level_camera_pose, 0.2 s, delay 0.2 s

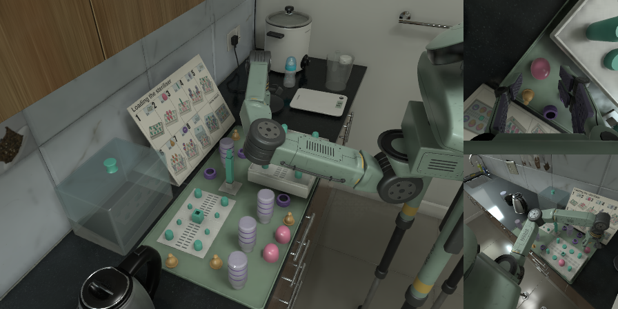R 79 764 1103, 0 100 0, 28 0 -96, 62. Base. Camera 1701, -1 64 77, 100 2 0
R520691526500600500528500404062 B500500500

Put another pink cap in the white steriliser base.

R520693526500600500528500404062
